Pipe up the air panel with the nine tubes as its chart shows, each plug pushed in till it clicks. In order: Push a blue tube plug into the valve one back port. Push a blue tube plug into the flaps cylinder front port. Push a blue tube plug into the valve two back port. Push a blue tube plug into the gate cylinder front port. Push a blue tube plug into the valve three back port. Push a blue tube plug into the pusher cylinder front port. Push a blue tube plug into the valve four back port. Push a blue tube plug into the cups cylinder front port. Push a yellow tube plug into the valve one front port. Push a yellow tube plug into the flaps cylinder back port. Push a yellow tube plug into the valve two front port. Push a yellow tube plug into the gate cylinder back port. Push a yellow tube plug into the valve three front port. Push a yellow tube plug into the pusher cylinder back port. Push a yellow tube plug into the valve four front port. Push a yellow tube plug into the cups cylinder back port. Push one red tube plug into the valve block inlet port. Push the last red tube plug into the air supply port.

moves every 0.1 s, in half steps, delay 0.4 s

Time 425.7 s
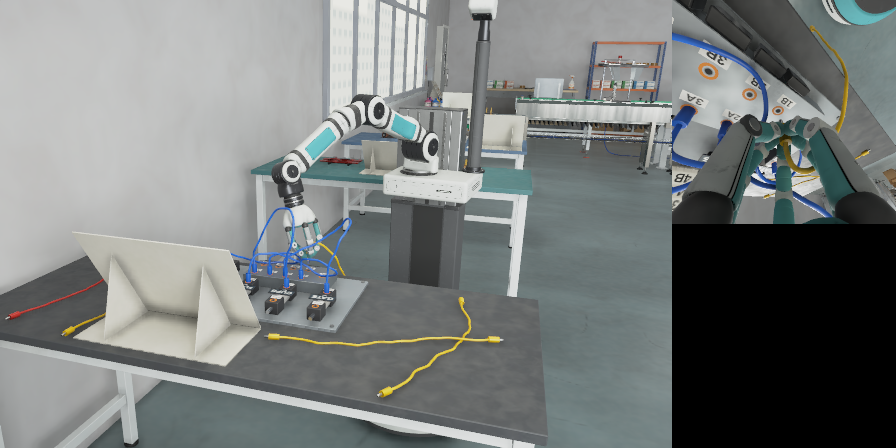C517 R480644654526595484582469451010t500489644i511496646m509510646r491511646l488496646e528543732

hold
hold
hold
hold
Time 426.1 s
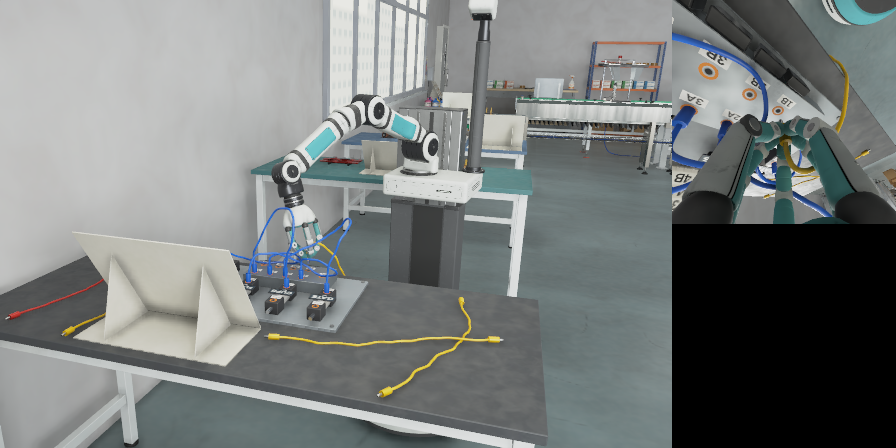C517 R480644654526595484582469451010t500489644i511496646m510510646r491511646l488496646e528543732

hold
hold
hold
hold
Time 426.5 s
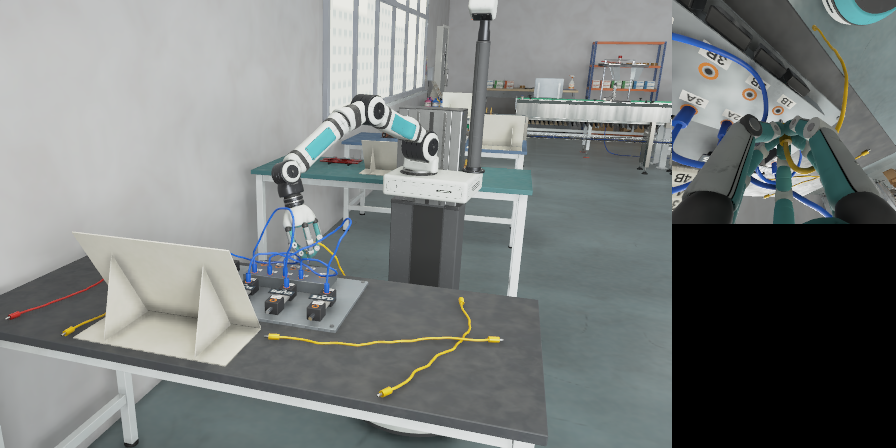C517 R480644654526595484582469451010t500489644i511496646m509510646r491511646l488496646e528543732

hold
hold
R499512502501500503500
R499526502
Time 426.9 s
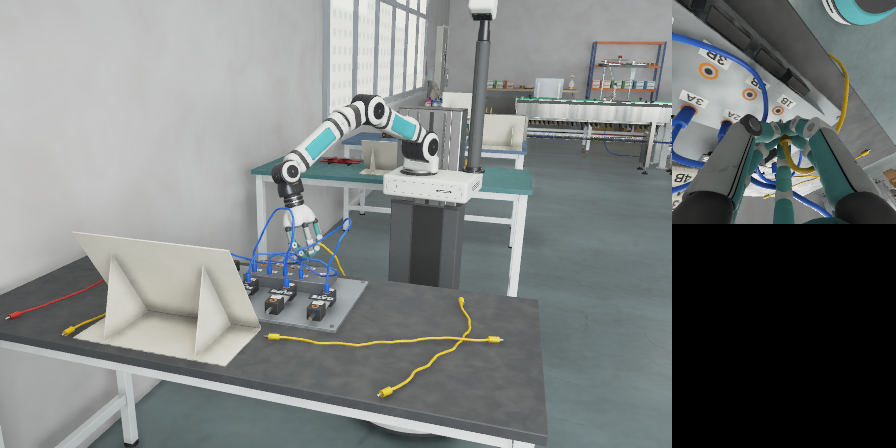C517 R480644654526595484582469451010t500489644i511496646m509510646r491511646l488496646e528543732

R502528501501500503500
R501522503
R501516503t500515490i474509480m483479481r517477480l527509479
R501514503t500518488i471509477m481477478r518475477l530510476
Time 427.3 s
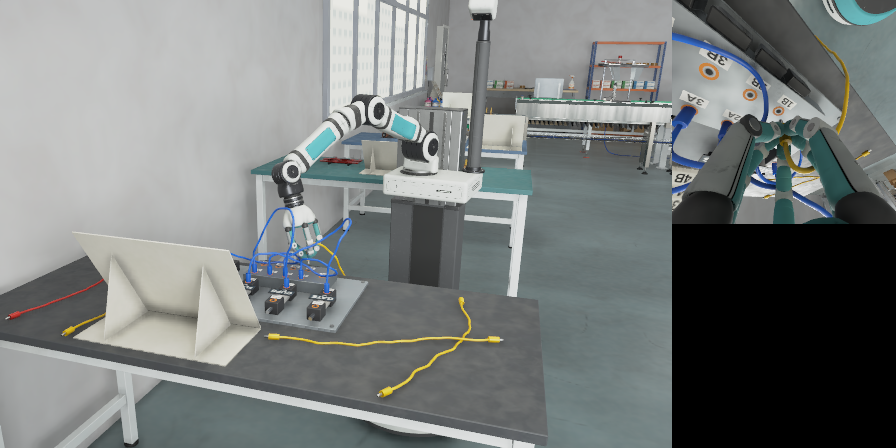C517 R480646654525596484582470451010t500489644i511496646m509510646r491511646l488496646e527545731

R501512503t500520486i469510473m479475475r520473474l533510472
hold
hold
Ri469510474
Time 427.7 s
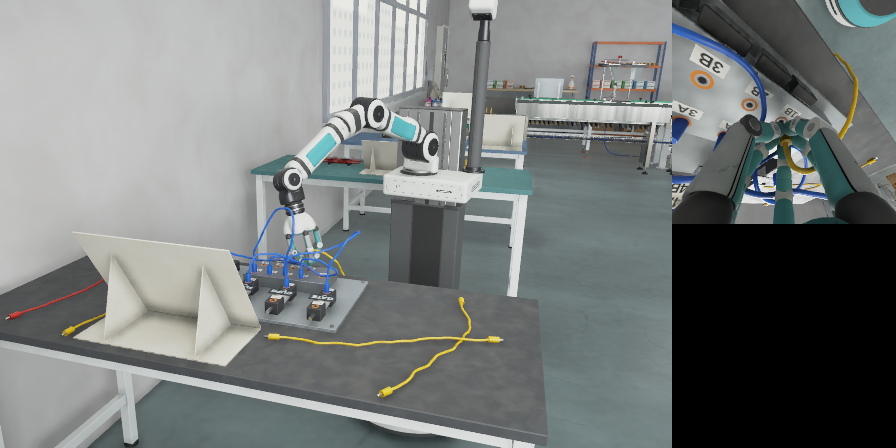C517 R480651654524596484582471451010t500489644i511497646m510510645r492511646l488497646e527546731

hold
R501508503
R501514503
R500520504
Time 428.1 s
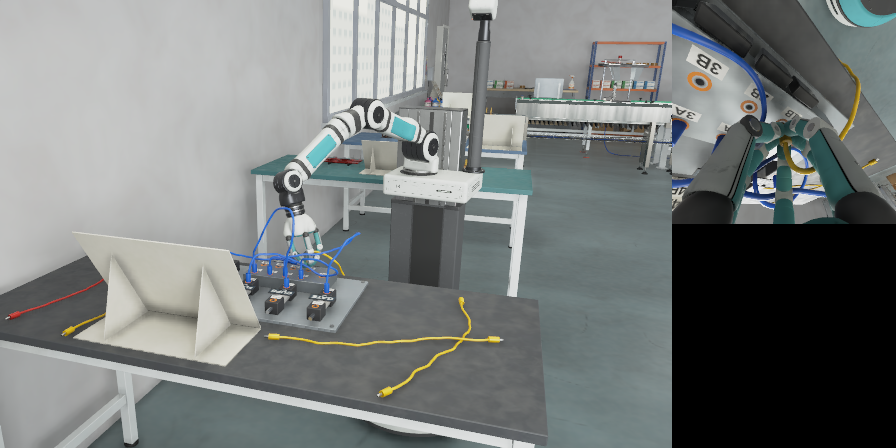C517 R480652654524596484582471451009t500490644i511497646m509510645r492512646l489497646e527546731

R500524504
R501524503
hold
hold
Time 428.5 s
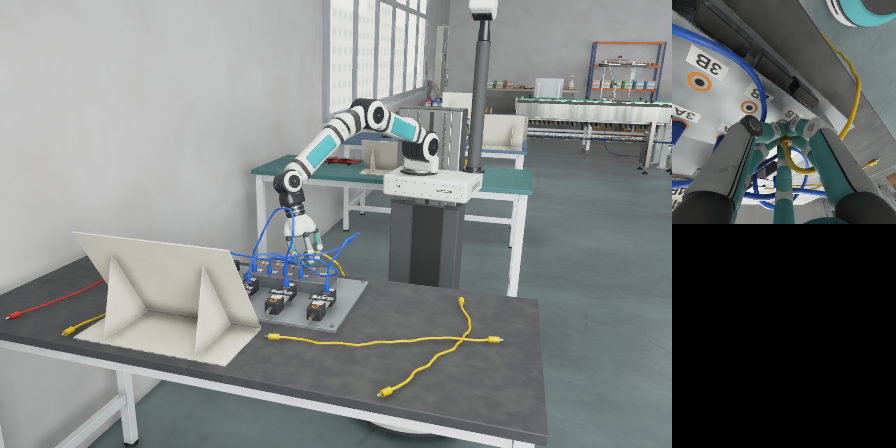C517 R480652654524596484582471451009t500490644i511497646m509510645r492512646l489497646e527547730

hold
R501508503
R501502503
R501496503
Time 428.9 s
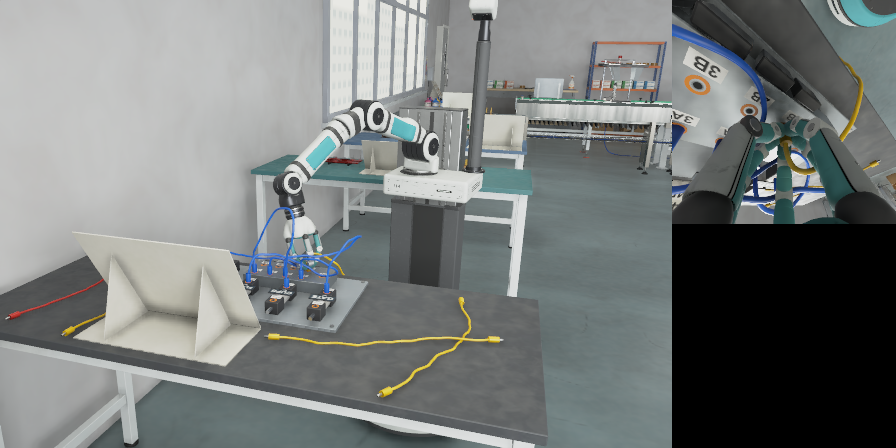C517 R480653654524596484582471451009t500490644i511497646m509510645r492512646l489497646e526548730

R501492503
hold
R501492503
hold
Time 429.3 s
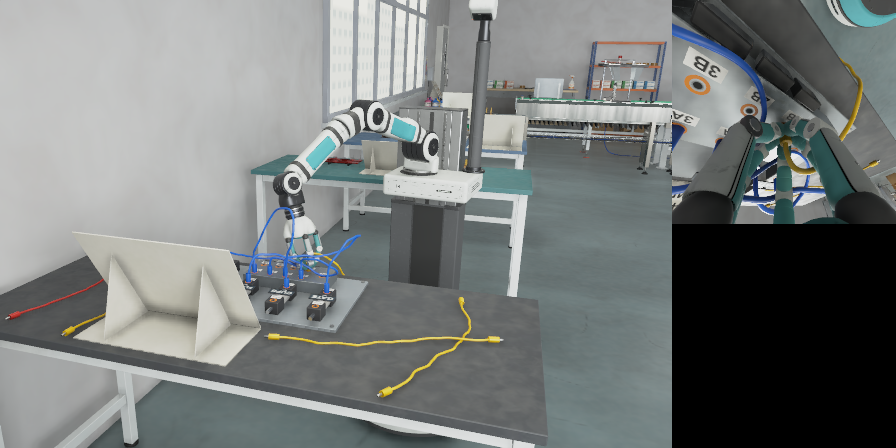C517 R480653654524596484582471451009t500490644i511497646m509510645r492512646l489497646e527548730

hold
hold
hold
hold
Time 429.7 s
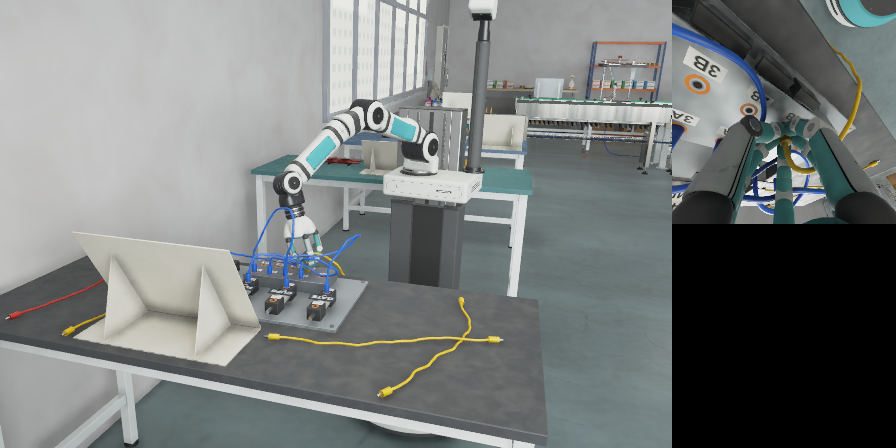C517 R480653654524596485582471451009t500490644i511496646m509510645r492511646l489497646e527547730

hold
R500496504t500518487i470510475m480476476r519474475l531510474
R498498503t500507494i483506486m488487487r511484486l518505486
Rt500490500i505498497m500504498r498502497l496498497
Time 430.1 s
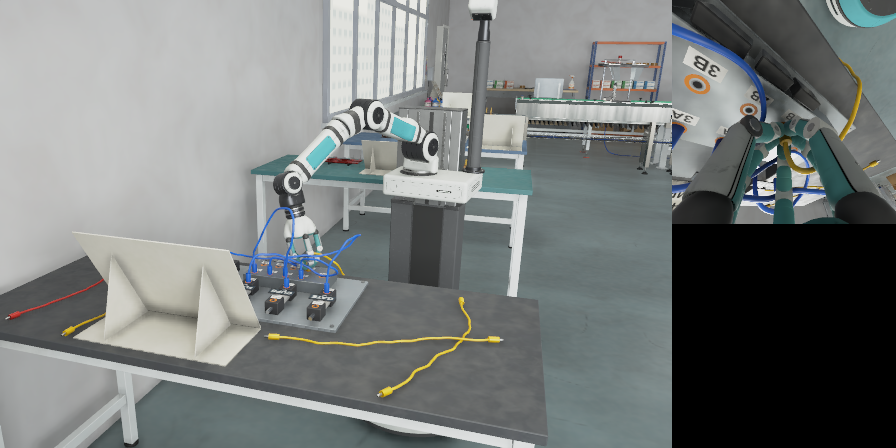C517 R480653654524596484582471451009t500490644i511496646m509510645r492511646l489497646e527547731

Rt500481502i517494500m508514501r491513500l483494500
Rt500480503i519494502m509516502r490515502l481494501
R501498503t500487502m509516502r490514502l481494502
Rt500496501i507498502m507513502r493509502l486495502
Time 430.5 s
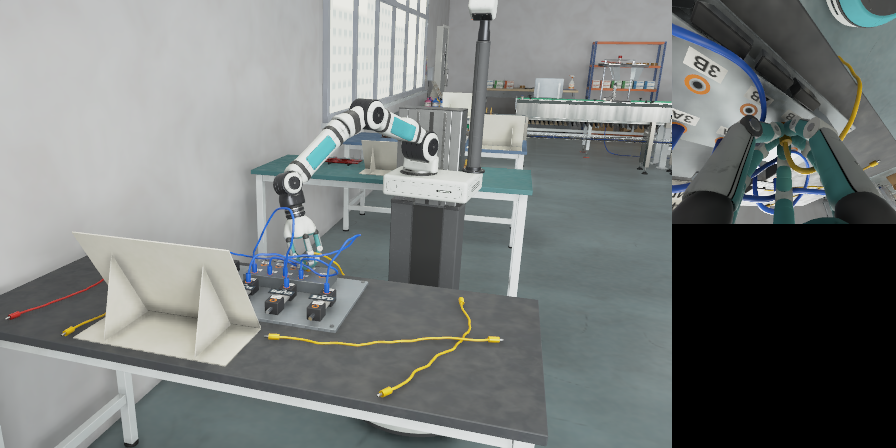C517 R480653654524596484582471451010t500489644i511496645m510510645r491511646l488496646e527547730

Rm505510501l490497501
R502494501l493498501
R502486501t500497502i499501500m502504501r500501500l496499501
R501476503t500498501m501503501r501500500l498499501
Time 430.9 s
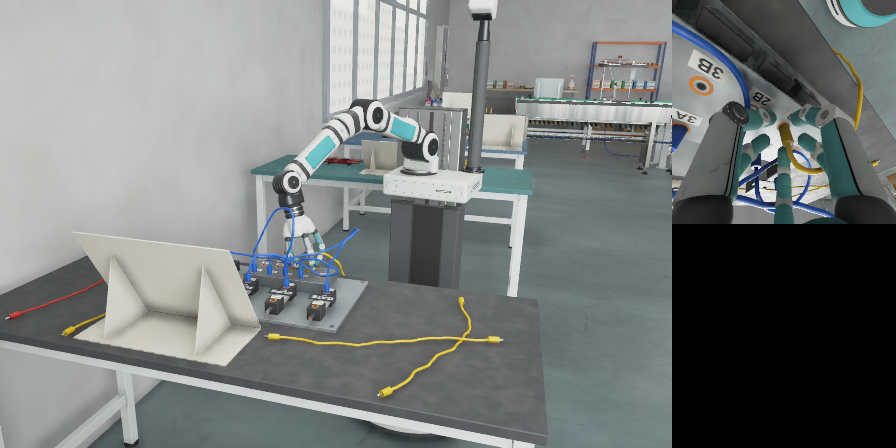C517 R479653654524596484582471451045t500471645i529490646m518524646r481526646l471491646e527547731

R496474507t500499500m500501501r502499500l499500501
R483478513t500501500m499500501r502498500l501500501
R471484518m498499501r502497500l501501501
R464490523t500501500m498499500l502500501
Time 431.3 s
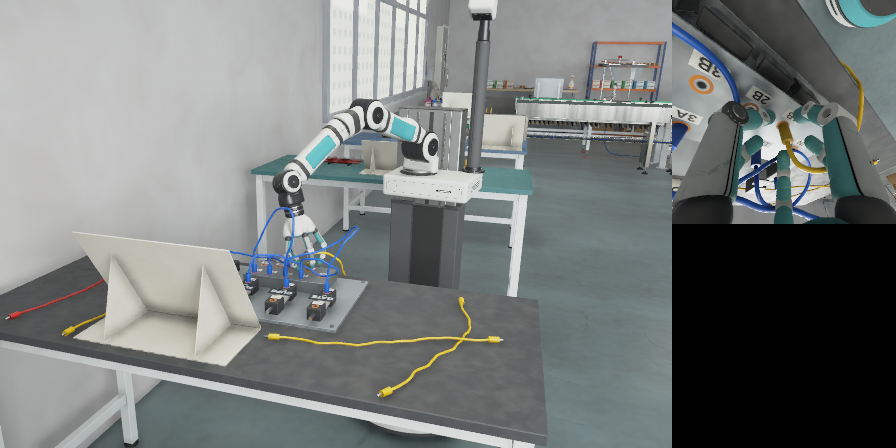C517 R479652654524596485582471451052t500469647i530490647m521529646r479529647l466489646e527547731

R460492525m498497499r501498499l502500500
R466488522m498496499
R478486515l501499500
R490492508l500499500
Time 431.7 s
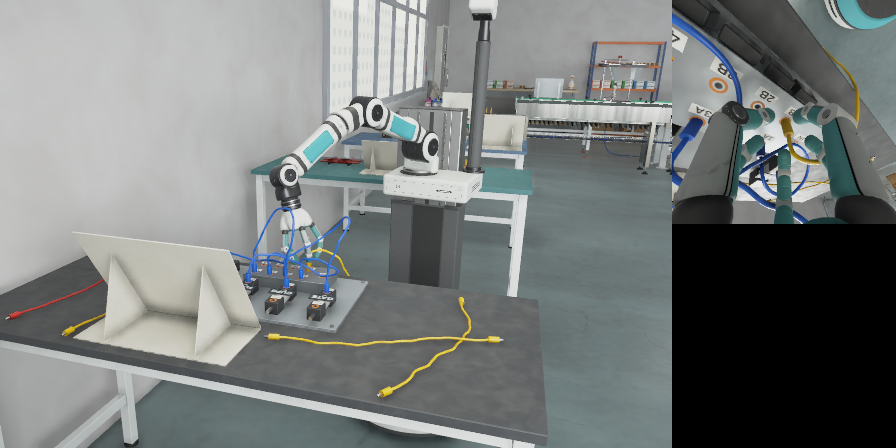C517 R475647657524596484582471451050t500469647i529491647m520529648r481527647l468490647e525546733

R498496503
hold
hold
hold
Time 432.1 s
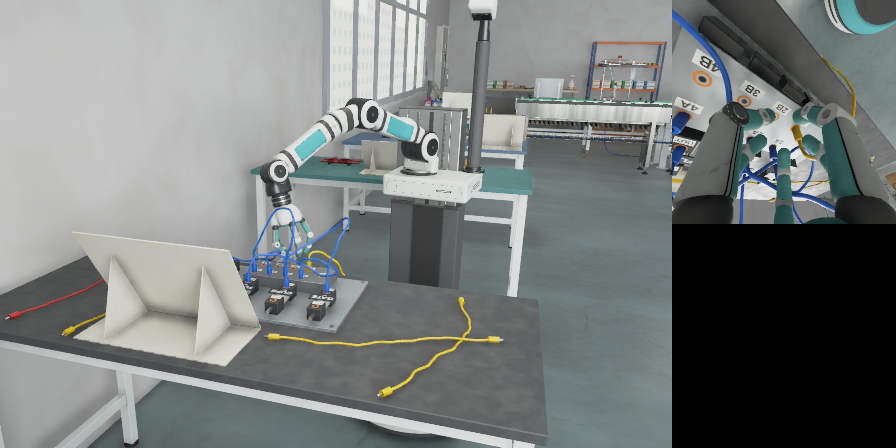C517 R469645660524596484582471451046t500469647i529491647m518525647r482525646l471491647e523547735

hold
hold
Rl498498501
Rt500502500i499500500m500499500l499499501
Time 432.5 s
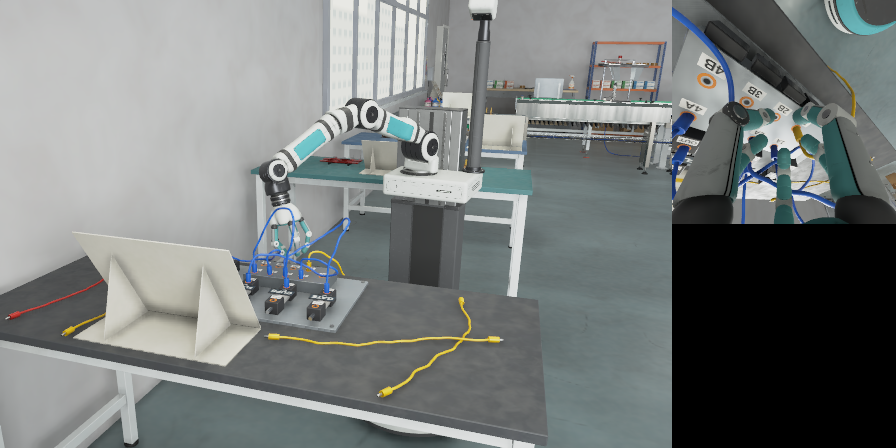C517 R469645660524596484582471451045t500469647i529491647m518525647r482525646l472491647e523547735

R495476504l500500499
R490446508t500505498i494502498m497495498r503496499l505502498
R486416513t500501500i499500500m499499500r501498501l501501500
R484394516l499500501
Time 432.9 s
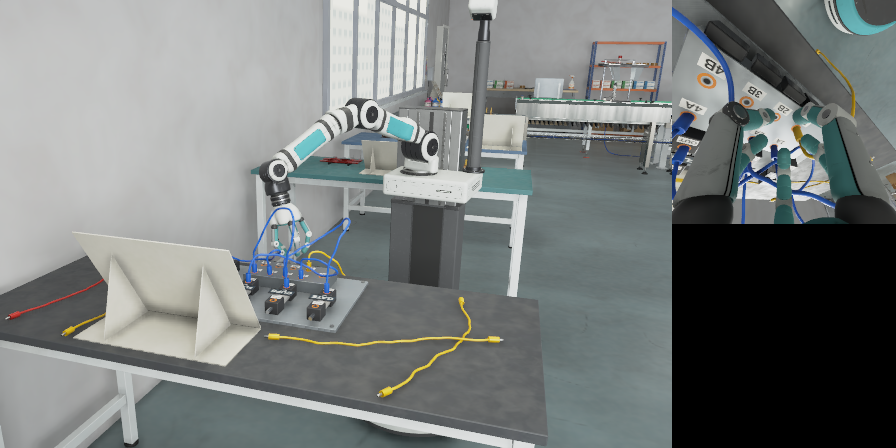C517 R469645660524596484582471451045t500469647i529491647m518525647r482525646l472490647e523547735

R488398540r500500501
R500418572
R514452599
R526484615
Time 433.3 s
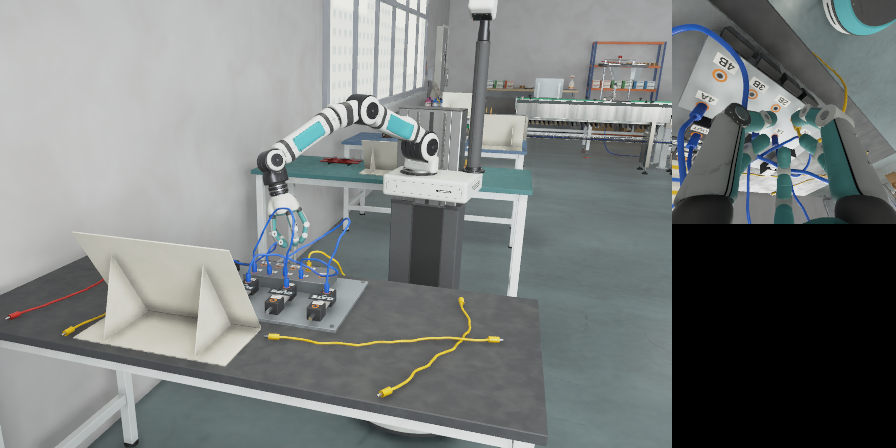C517 R466632662524596484582471451040t500473646i526492646m516522646r483523646l475492646e524540738

R533506626
R535512634
R535532631
R530564615
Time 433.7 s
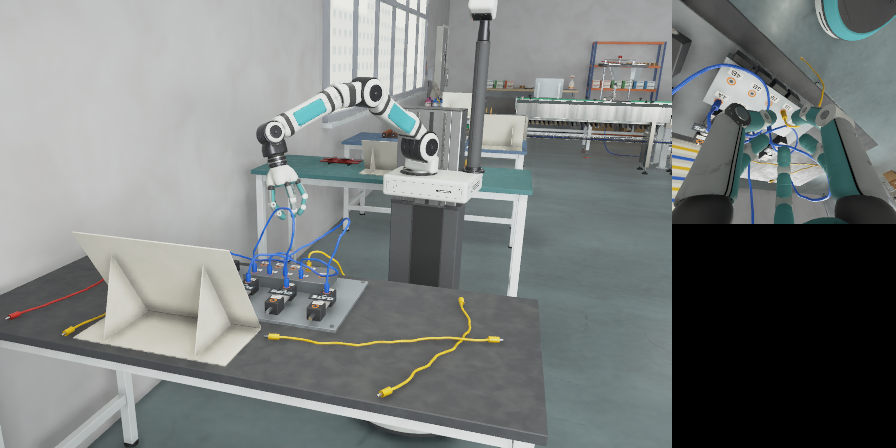C517 R467617679524596484582471451041t500472647i527491647m517523647r483523647l473492646e529523750

R526596587
R519620555501500498500
R520632530499502495500
R523632511495504493500
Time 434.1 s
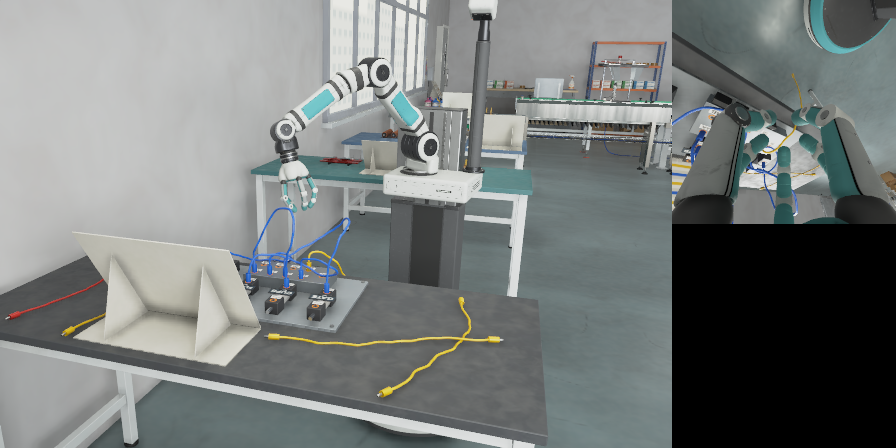C517 R473621704524596484582471451041t500472647i527491647m517523647r483523647l473492647e535513761

R528628500493506489500
R533624491488508484500
R536622486487508483500
R535620483487508483500
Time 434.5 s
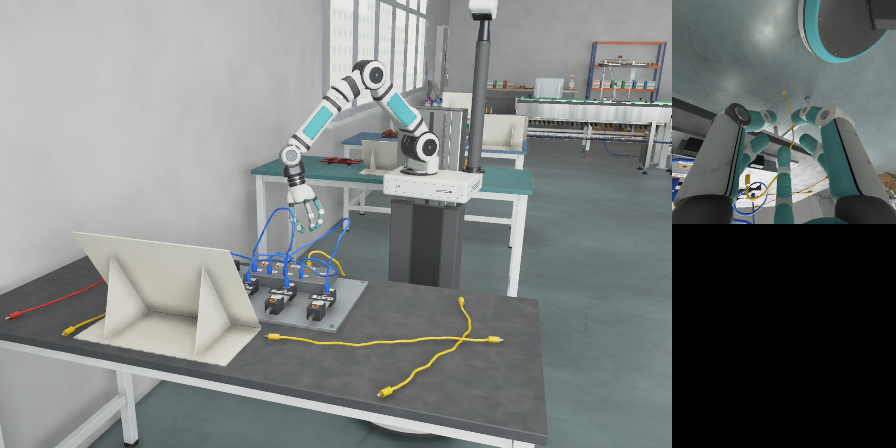C517 R478646717526595483581469451041t500472647i527491647m517523647r483523647l473492647e528517762

R535620483487508483500
R535618483487506483500
R532602484488506484500
R523578488491506488500
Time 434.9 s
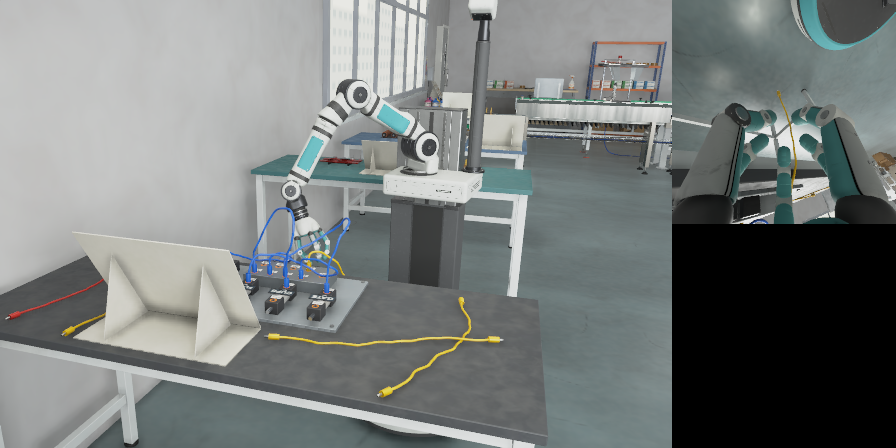C517 R486678715538589473573454450041t500472647i527491647m517523647r483523647l473492647e512540756

R514546492493504492500
R506518497
hold
hold
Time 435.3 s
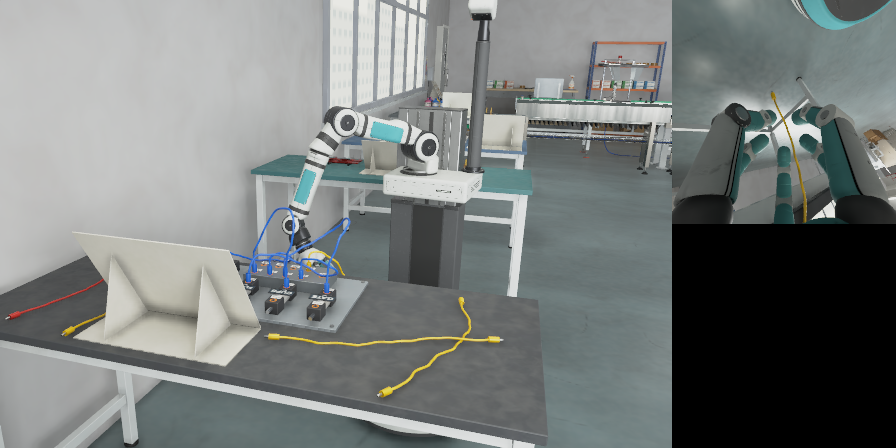C517 R494702711547580464564441451041t500472647i527491647m517523647r483523647l473492647e504562753

hold
R502498501
R504498500
hold
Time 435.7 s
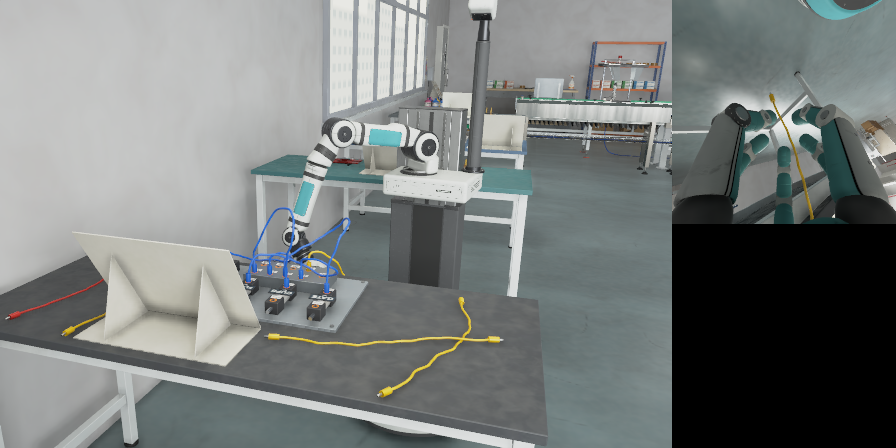C517 R495706710549579462562438452041t500472647i527491647m517523647r483523647l473492647e504565753

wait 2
R507522483
R511548465
R517566452
R518574446503500499500
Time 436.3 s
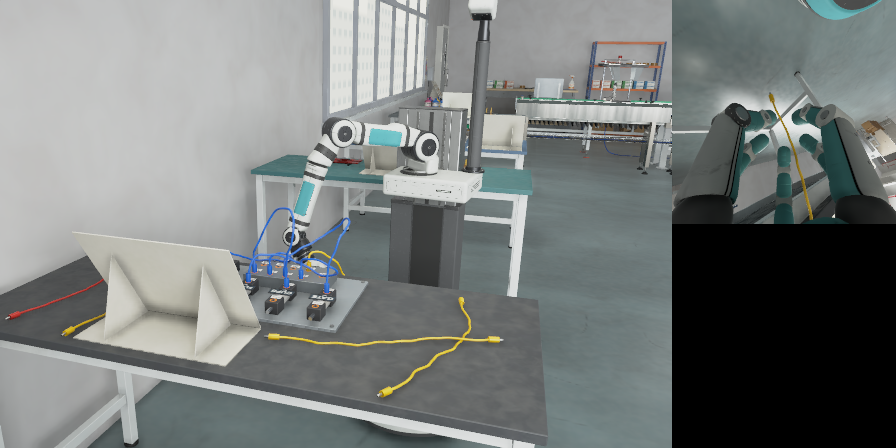C517 R495706710549579462562438452041t500472647i527491647m517523647r483523647l473492647e504565753

R522580443
R523578441500502500500
R532572442
R539564444500502500500
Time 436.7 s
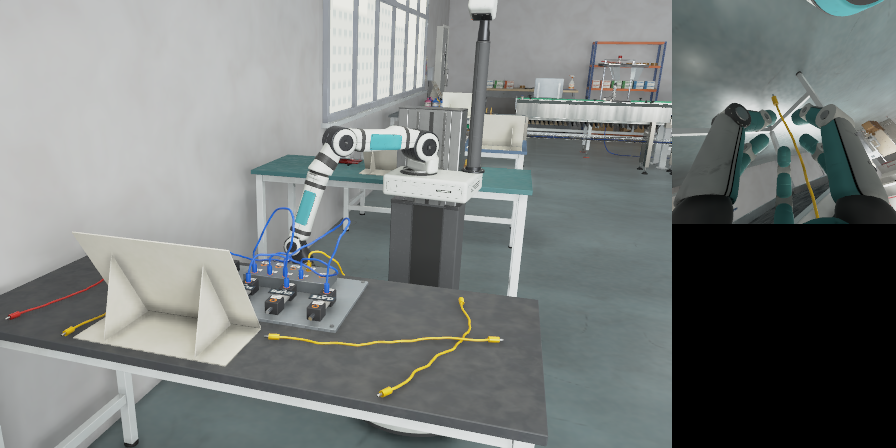C517 R498718702550578463562438452041t500472647i527491647m517523647r483523647l473492647e506579746

R541550454
R538532467
R522514483
R507502495
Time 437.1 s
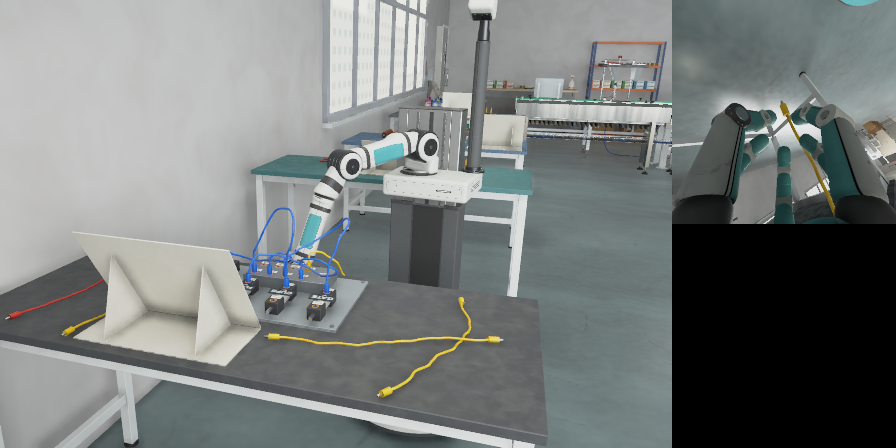C517 R504735689550578464561438451041t500472647i527491647m517523647r483523647l473491647e512598739

hold
hold
R479488516
R458476533
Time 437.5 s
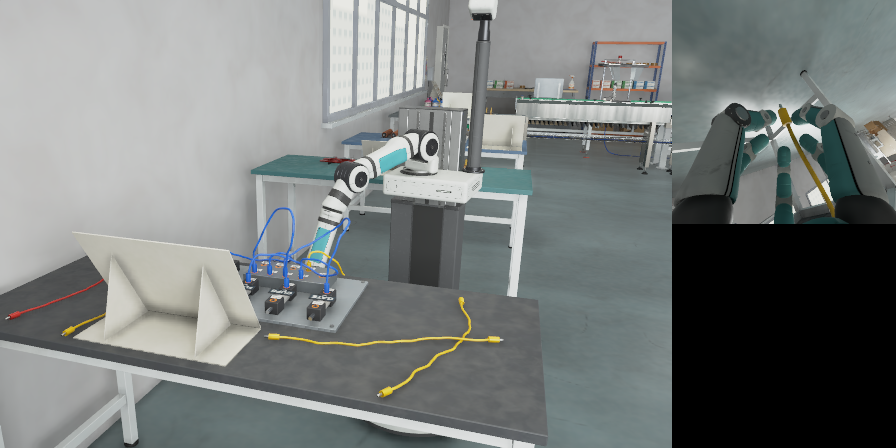C517 R510741682550578464561438450041t500472647i527491647m517523647r483523647l473492647e515602736

R441464546
R435462552
R441466546
R456474537
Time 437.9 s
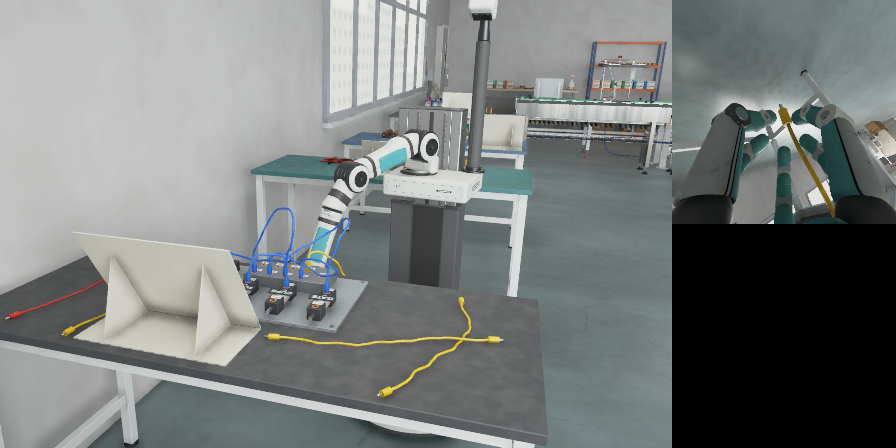C517 R508740684550579463561438450041t500472647i527491647m517523647r483523647l473492647e514601737

R477484519
hold
hold
hold
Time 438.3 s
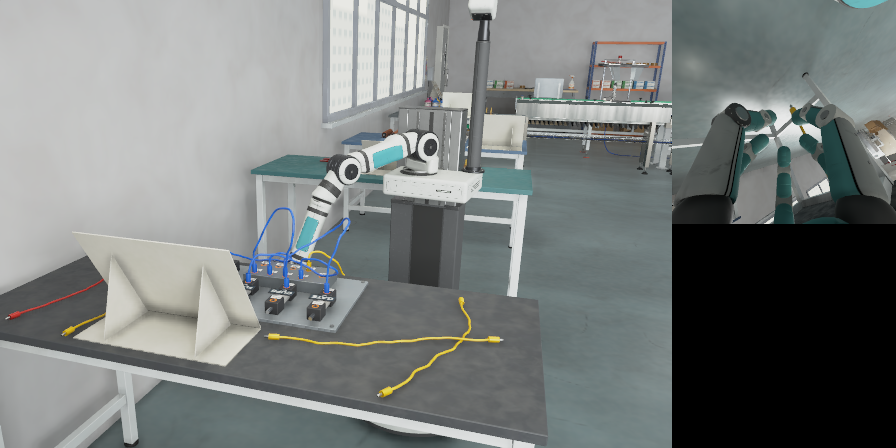C517 R494732695550578463561438450041t500472647i527491647m517523647r483523647l473491647e507596746

hold
R519508488
R541518473502500501500
R558524460
R564526454504500500500
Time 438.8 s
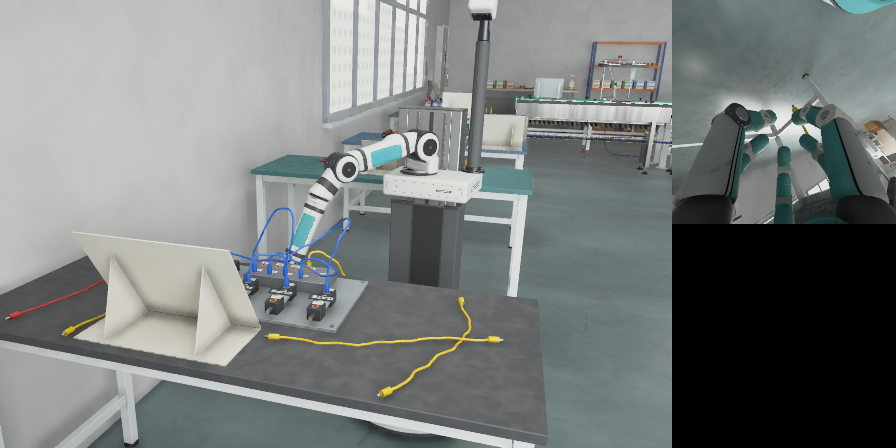C517 R492731696550578463561438450041t500472647i527491647m517523647r483523647l473492647e507595746

R557524462
R543518470
R524508486
R507500495500500500500
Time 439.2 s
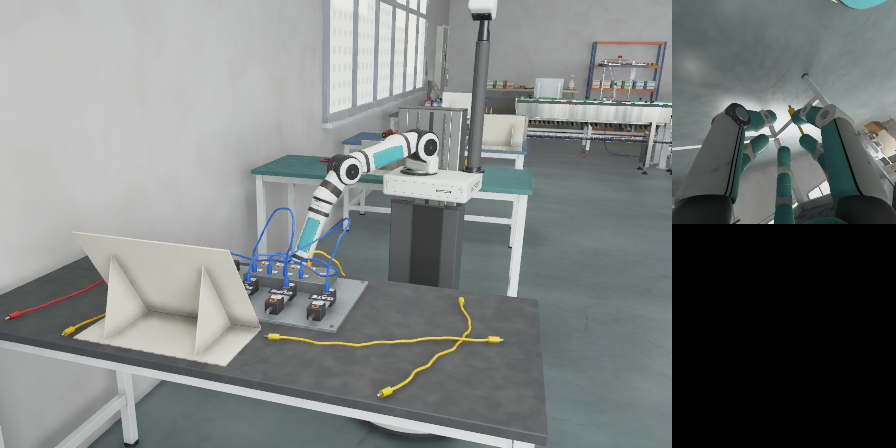C517 R501736689550579465561439449041t500472647i527491647m517523647r483523647l473492647e512598739

hold
hold
R510510494504500505500
R521524487507498508500
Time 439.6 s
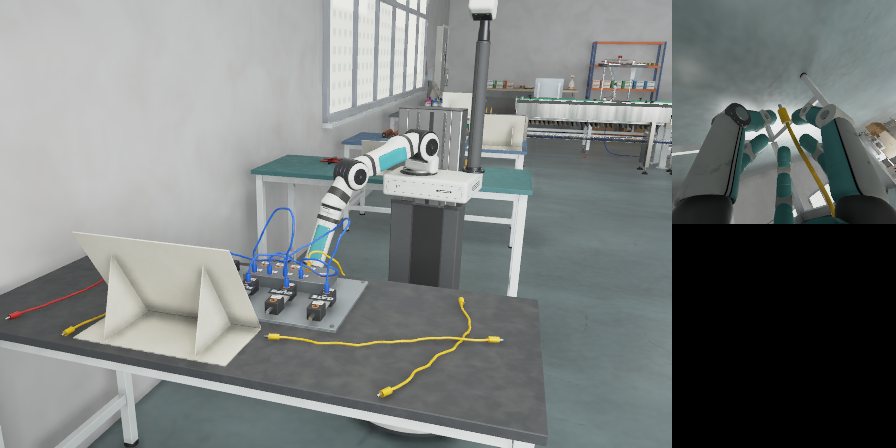C517 R509739684550580466561440448041t500472647i527491647m517523647r483523647l473492647e515599736

R525530485
R521528487501500503500
R517528491
R517524491
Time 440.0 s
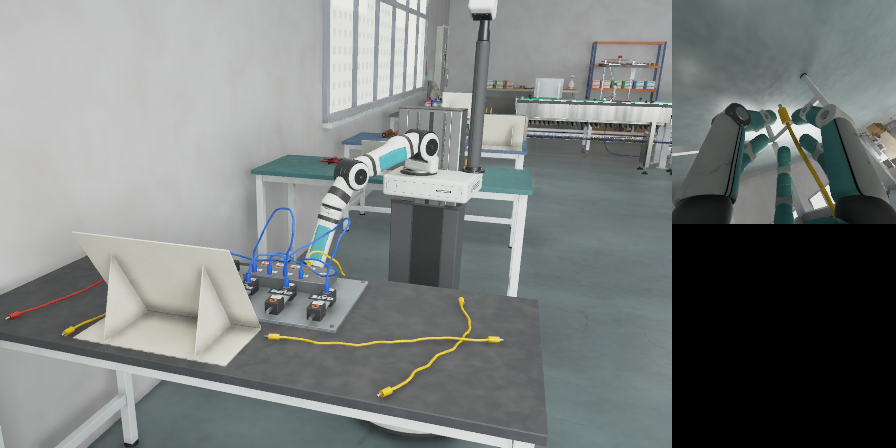C517 R510741683548581468562442447041t500472647i527491647m517523647r483523647l473492647e517601733

R510514494
hold
R499498502
hold
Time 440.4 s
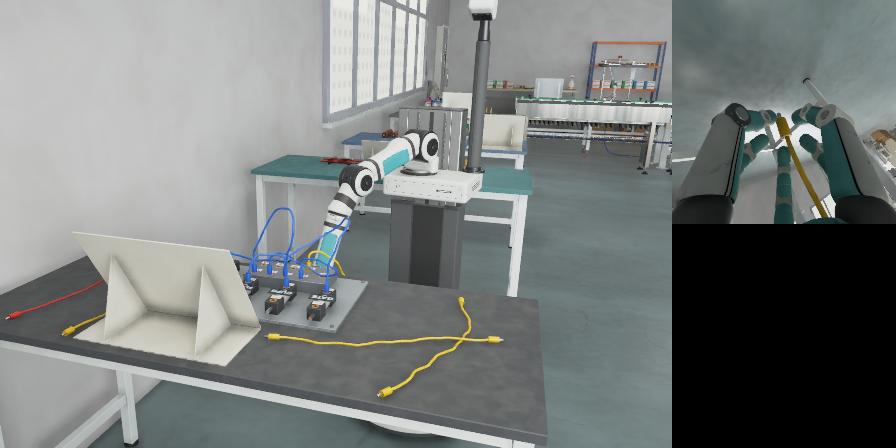C517 R515748680547583469564444447041t500472647i527491647m517523647r483523647l473491647e520607732

hold
hold
R499494502
R498492503
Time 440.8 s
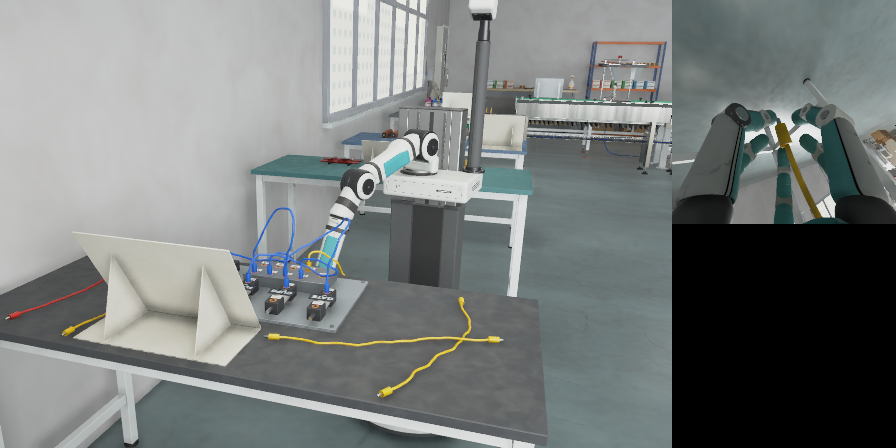C517 R515749679547583469564444447041t500472647i527491647m517523647r483523647l473492647e521607732

hold
hold
hold
Rt500504500i496501500m498497500r503496500l503501500
R500498500t500506500i495502500m497496500r503495500l505501500
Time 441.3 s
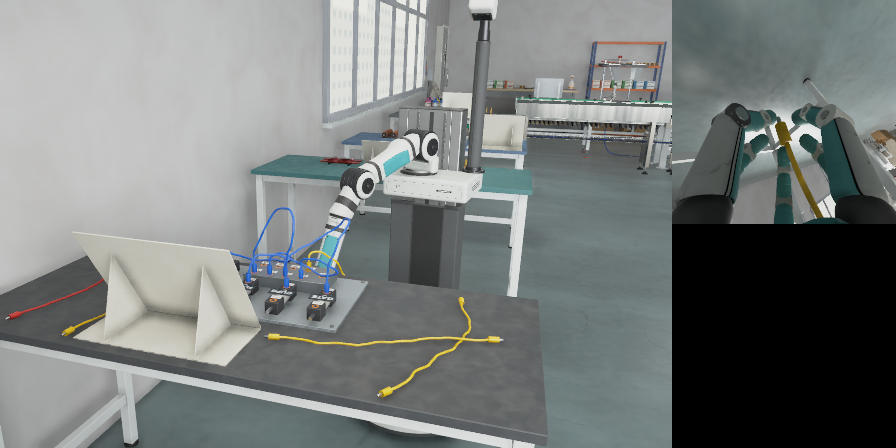C517 R515748680547583469564444447041t500472647i527491647m517523647r483523647l473492647e520606732

Rt500506500i495502500m497496500r504495500
Rt500506500i495502500m497496500r504495500l505501500
Rt500506500i495502500m497496500r504495500l505502500
Rt500506500i494502500m497496500r504495500l505502500
Rt500506500i494502500m497495500r504495500l505502500
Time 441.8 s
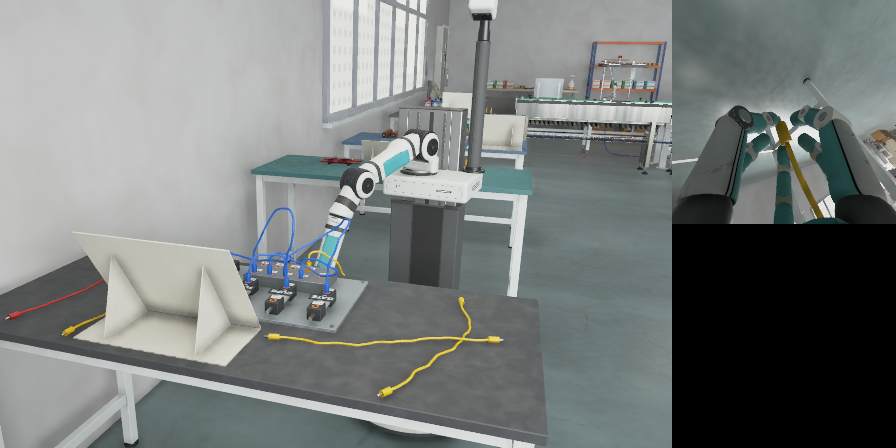C517 R515749679547583469564444447032t500477647i523493647m514520647r486519647l477492647e520607732

Rt500506500i494502500m497495500r504494500l505502500
Rt500506499i494502499m497495500r504494499l505502500
Rt500501499i494502499m499499499r501498498l505502499
Ri498500499r501499498l506502500
